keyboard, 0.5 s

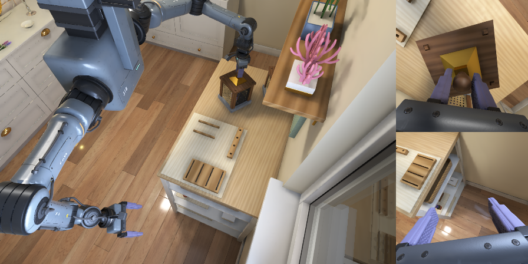R -253 982 215, 62 77 10, 15 1 -99, 94. L 226 996 1047, 0 100 0, -10 0 99, 37. Base. Camera 2045, -1 84 54, 100 2 0

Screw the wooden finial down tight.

L> q8 x16
